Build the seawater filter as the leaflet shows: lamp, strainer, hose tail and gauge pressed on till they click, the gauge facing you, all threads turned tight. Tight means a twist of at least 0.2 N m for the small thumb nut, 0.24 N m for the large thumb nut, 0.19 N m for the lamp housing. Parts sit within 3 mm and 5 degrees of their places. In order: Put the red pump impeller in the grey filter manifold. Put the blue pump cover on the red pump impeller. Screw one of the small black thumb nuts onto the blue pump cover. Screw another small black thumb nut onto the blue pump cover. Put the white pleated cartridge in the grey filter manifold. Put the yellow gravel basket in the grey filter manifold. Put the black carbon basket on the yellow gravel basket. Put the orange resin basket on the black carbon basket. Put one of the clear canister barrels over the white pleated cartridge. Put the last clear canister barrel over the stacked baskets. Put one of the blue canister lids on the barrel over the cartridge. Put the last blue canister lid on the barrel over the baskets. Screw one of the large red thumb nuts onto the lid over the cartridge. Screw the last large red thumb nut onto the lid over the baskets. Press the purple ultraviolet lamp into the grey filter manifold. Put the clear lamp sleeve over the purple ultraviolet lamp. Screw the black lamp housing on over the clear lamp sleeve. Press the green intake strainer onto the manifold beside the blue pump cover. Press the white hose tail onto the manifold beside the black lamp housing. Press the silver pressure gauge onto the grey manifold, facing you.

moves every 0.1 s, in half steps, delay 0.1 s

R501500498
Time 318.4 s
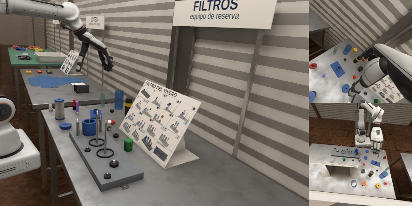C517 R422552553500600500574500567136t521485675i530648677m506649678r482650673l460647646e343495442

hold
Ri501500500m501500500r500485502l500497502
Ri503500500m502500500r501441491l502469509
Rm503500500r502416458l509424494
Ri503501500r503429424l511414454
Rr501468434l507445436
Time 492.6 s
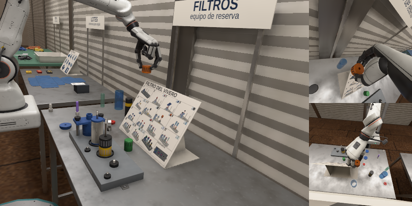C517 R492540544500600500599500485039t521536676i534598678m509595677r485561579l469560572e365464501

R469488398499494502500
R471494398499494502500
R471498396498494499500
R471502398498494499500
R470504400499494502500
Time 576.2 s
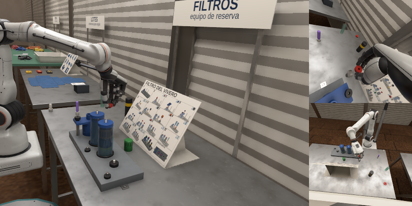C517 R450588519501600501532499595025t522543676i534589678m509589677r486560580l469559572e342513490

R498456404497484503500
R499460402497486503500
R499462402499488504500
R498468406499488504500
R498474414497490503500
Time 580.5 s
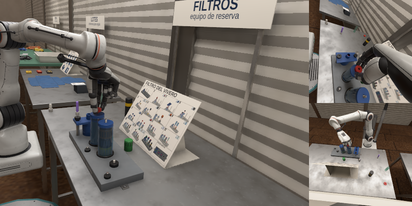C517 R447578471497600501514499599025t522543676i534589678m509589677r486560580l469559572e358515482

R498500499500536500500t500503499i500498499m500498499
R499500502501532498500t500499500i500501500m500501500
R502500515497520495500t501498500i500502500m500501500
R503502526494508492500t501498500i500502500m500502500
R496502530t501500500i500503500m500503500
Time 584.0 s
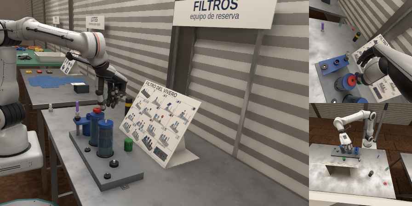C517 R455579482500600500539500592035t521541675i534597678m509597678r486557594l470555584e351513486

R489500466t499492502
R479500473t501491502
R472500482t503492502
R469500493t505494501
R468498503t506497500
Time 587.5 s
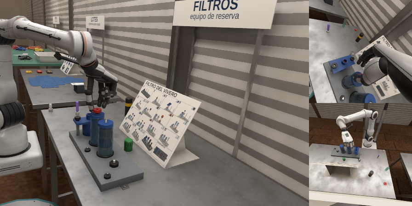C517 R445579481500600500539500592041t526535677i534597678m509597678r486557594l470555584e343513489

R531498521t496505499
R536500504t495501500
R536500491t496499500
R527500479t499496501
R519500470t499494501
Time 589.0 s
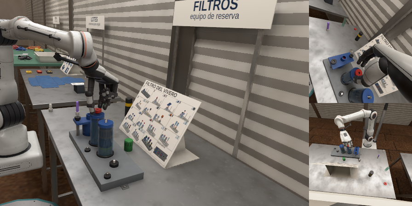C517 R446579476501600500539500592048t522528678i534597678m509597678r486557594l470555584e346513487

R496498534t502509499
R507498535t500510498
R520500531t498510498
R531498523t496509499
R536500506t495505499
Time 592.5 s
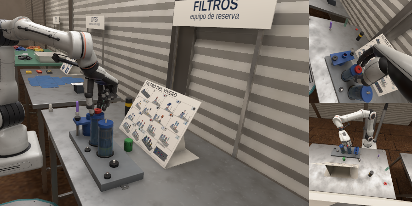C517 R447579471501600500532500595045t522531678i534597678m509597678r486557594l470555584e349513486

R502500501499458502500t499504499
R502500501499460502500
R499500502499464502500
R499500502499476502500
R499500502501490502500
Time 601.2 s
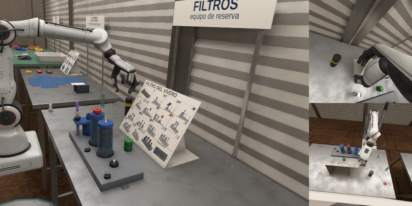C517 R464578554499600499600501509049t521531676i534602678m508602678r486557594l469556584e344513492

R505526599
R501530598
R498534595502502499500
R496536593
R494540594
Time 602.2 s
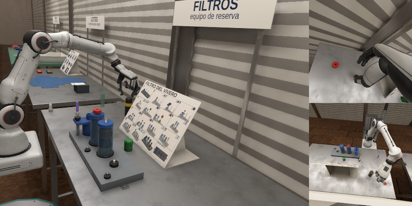C517 R464598608499600499600501506049t521531676i534602678m508602678r486557594l469556584e366522522

R494546573502502499500
R496540559
R496536545
R496530528
R498524514
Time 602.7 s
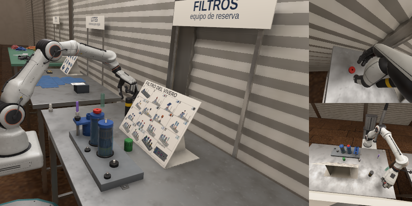C517 R462610627499600499600501505049t521531676i534602678m508602678r486557594l469556584e372532536

R499514504
hold
hold
hold
hold
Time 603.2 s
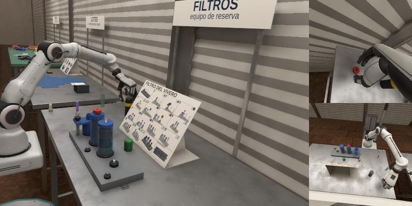C517 R462614629500600500600500505049t521531676i534602678m508602678r486557594l469556584e372533538

R501498498
hold
R501504496
R504520495
R506532493
R504530495t500504500i500499500m500498500r500500499
R499520498t500500501i500501500m501500500r499500500
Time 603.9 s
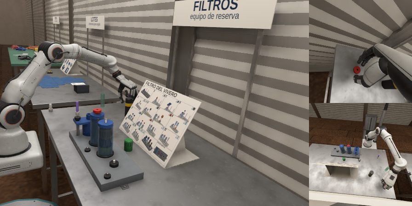C517 R463618629500600500600500505049t521531676i534602678m508602678r486557594l469556584e373534538

R499510498t500504500i500498500m500498500r500500499
Rt500500501i500499500m500499500r500500501
Rt500502500i500499500r501500500
R499496498t500506499i500498500m500497499r500500497l501500498
Rt500504500i500497500m500496500r499500500l501500501
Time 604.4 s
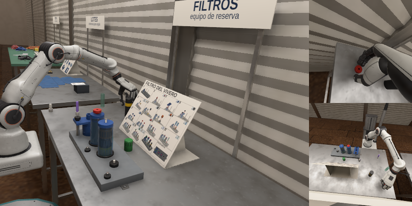C517 R463621629500600500600500505045t522534677i534600678m509600678r486557594l469556584e373535539

Rt500504500i500496500m500495500r499500501
Rt500502500i500496500
Rt500504500i500496500m500495500
Ri500496500m500495500
Rt500503500i500496500
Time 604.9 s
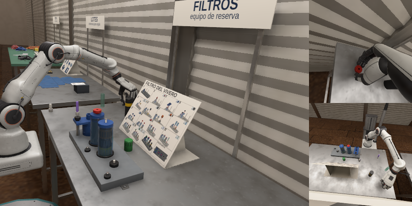C517 R463621629500600500600500505032t522541676i534594678m509593678r486557594l470556585e373535539

Rt500504500i500496500m500495500
Ri500496500m500495500
Rt499500500i499500500m501500500
Rt500505499i500498500m500499499r500500498l500500498
Rt500510497i499497499m500497498r500500496l500500496
Rt501513496i500495498m499495497r500500496l501500496
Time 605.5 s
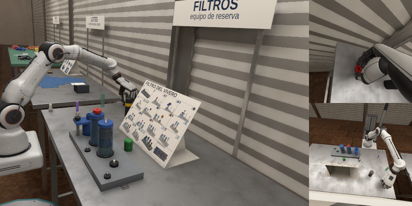C517 R463621629500600500600500505027t522542677i533591678m509590678r486557594l470556585e373535539

Rt501511497i499495498m500495498r500500496l501501496
Rt501511497i499493498m500493498r500500496l501501496
Rr500501496
Rr500501496l500501497
Rr500501496l500501497
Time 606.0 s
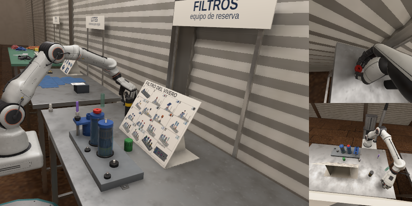C517 R463621629500600500600500505024t522544676i533591678m509589678r486557587l470557578e373535539

hold
Rr500501496l500501497
R499496496
hold
Rt500511497r499502498l500501498
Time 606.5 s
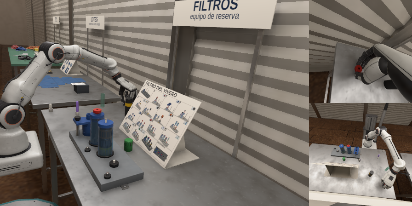C517 R463621629500600500600500505024t522544676i533591678m509588678r486558581l469559574e373534538

R501498498
R501496498
R500478494
R498454487
R493434465
R488430438
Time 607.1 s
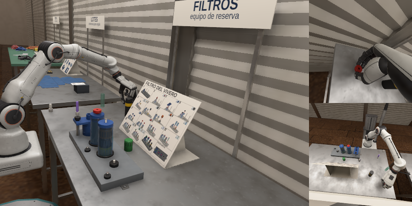C517 R463616628500600500600500505024t522544676i533591678m509588678r485560579l468560572e372533537

R486434419
R484440410
R483446406
R484448404
R484452402
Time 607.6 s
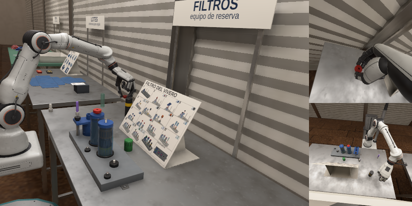C517 R459600607500600501600499505024t522544676i533591678m509588678r485560579l468560572e363521519

R484454402
R483456399
R482456397
R483458399
R485458400
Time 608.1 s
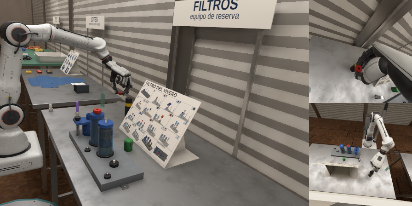C517 R455588581501600501600499505024t522544676i533591678m509588678r485560579l468560572e350514500

R485460398
R488462397
R490466397
R490466395
R493470394
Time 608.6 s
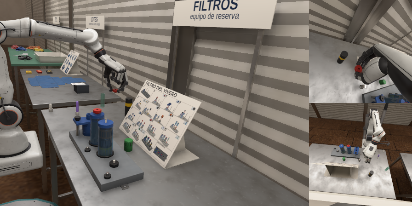C517 R451578554500600501600500505024t522544676i533591678m509588678r485560579l468560572e335513486

R497472395
R499474394
R502476392
R504480393
R508482392
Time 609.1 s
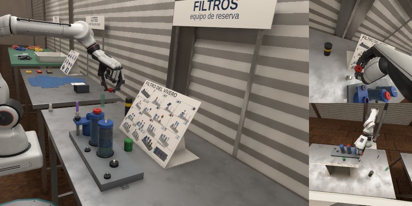C517 R450570525500600501600500505024t522544676i533591678m509588678r485560579l468560572e321515483

R510486393498502499500
R512488393
R514492392
R516496392
R518500393
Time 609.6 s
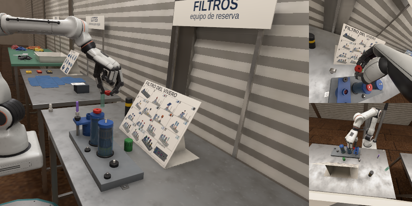C517 R452567496500600501600500505024t522544676i533591678m509588678r485560579l468560572e317516490

R520500393
R520502393
R520504395
R518508399
R517512405
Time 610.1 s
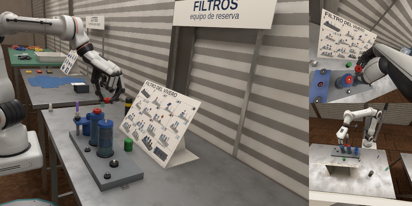C517 R457567468500600501600500505024t522544676i533591678m509588678r485560579l468560572e328514494

R514514421
R512516437
R508518459
R505520476t499511498i500494499r500501500
R501514490
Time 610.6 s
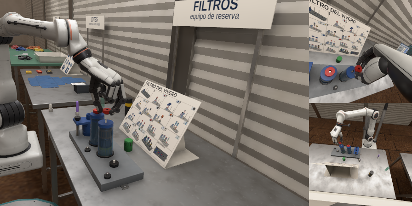C517 R461571448500600501600500505024t522544676i533591678m509588678r485560579l468560572e339513491

hold
hold
hold
hold
hold
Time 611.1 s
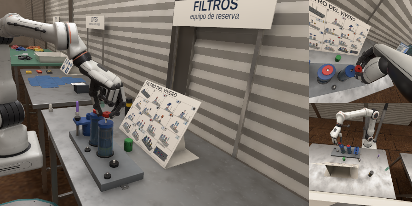C517 R461573446500600500600500504024t521543677i534590678m509588678r486561579l468560572e339513491

hold
R499500502
R499500504
hold
Rt501512497
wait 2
R499500504
R498502508
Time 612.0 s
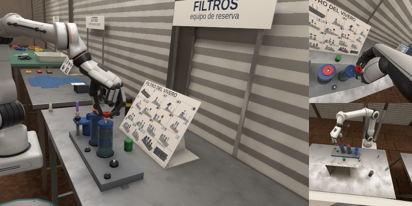C517 R461573447500600500600500504024t522544677i534590678m509588678r486561579l468560572e339513491

R495504509
R495502511502500501500
R495502511
R495502509
R495502509
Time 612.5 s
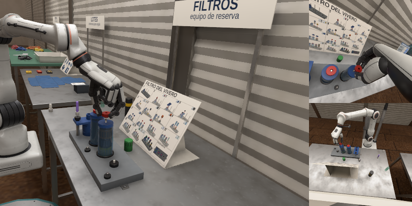C517 R460574449500600501600500504024t522544677i534590678m509588678r486561579l468560572e338513492

R495502509
R498504506
R501506502
R502506499
R502506499
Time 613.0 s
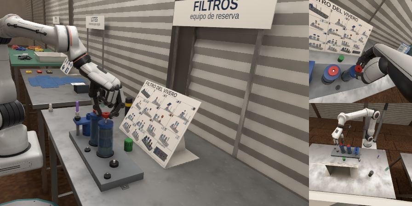C517 R460576451499600501600500504024t522544677i534590678m509588678r486561579l468560572e337513492

R501504498
R500504500
R499504502
R498506501t502512496m499495498
R498510501
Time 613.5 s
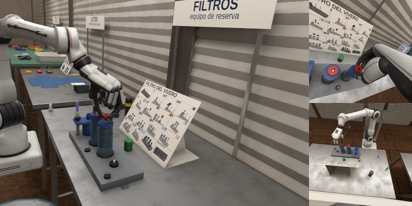C517 R460577450500600501600500504024t522543677i534590678m509588678r486561579l468560572e337513492

R499512502
R499508502
R499506502
R499508502
R500500500
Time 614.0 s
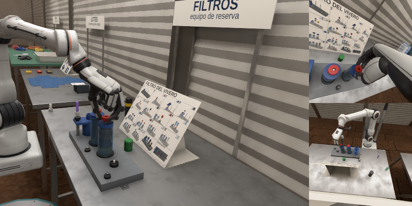C517 R460579450500600501600500504024t522543676i534590678m508587677r486561579l468560572e337513492

R499498502
hold
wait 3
R499500502500502500500
R499500502501516498500t501520495i498490497m500493497r500500501l501499501
R499500502500530500500t502528491i497486495m500488495
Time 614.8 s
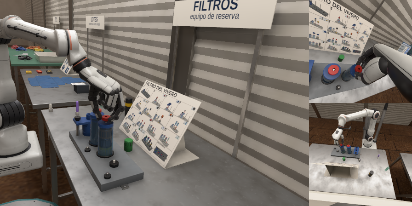C517 R460579450500600501600500504024t522544676i534590678m508588677r486561579l468560572e337513492

R499500504500542500500t503529490r500501500
R499500504500550500500t503527491
R499500504500550500500t502513496i499494498m500494498r500500499
R501500504499544502500t500499500i501500500m500500501r500499500
R510500501498528501500t500499500i500501500m500501500
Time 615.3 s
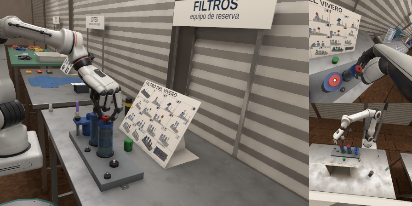C517 R460579450501600502594500466023t521545676i534590678m508588677r486561580l469559573e331513494

R522500496496512501500t500498500i500502500m500502500
R527498499i500503500m500503499
R526500510t502503499i500504500m500504500
R527502514t503504499i500505500m500506500r500500504l501498505
R531500509m500506501r500498505l500498504
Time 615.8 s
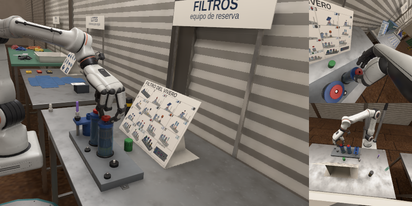C517 R464578451500600501589500454039t520532677i534593678m508591677r486560580l469559573e334513492

R534500499t502506499r500496506l501496505
R534500489t500507498r500498508l501499507
R527500477t499507498
R518498466t498506499r500501505
R503498461t496504500r500500503l500500502
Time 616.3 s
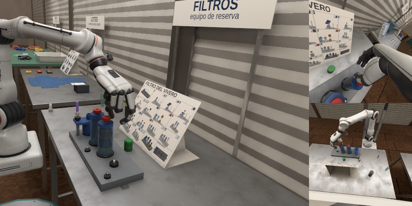C517 R472579451500600500589501454039t525537676i534597678m508597678r486557591l470555582e342513490

R490500464t496500500m501500500
R477500471t496497501
R466500480t496495501
R462500493t497493501
R464500509t498490502
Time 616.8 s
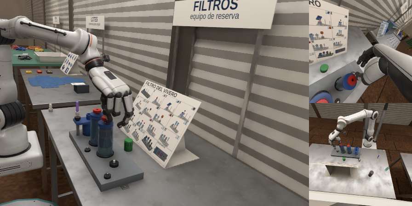C517 R469578442500600500589500454032t521544675i534597678m509597678r486557594l470555584e341513490

R471500521t500489502
R479500529t502489502
R491500533t505491502
R501500534t507495501
R510498530t508500500
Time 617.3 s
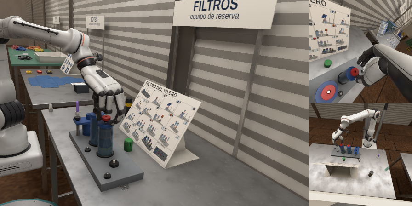C517 R463579446500600500589500454044t516531677i534597678m509597678r486557594l470555584e334513492

R516498525t507503500
R522498519t505506500
R528500512t502506500
R530500502t501507499
R530500490t499506499
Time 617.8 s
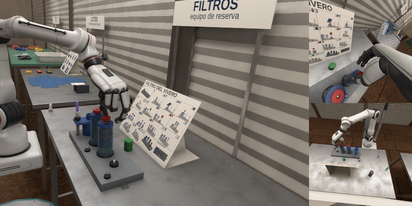C517 R467578452500600500589500454044t525531678i534597678m509597678r486557594l470555584e337513491

R525500478t497503499
R518498468t496502499
R502500465t495501499
R488500463t494500500
R476500468t493498500
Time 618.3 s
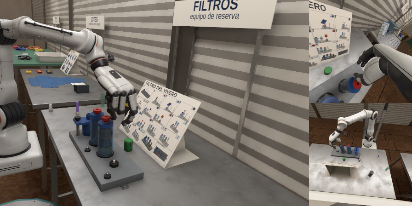C517 R473578447500600500589500454037t526539676i534597678m509597678r486557594l470555584e344513489

R464500479t494495501
R460500495t495493501
R462500508t498491502
R469502520t500490502
R477500529t503491502
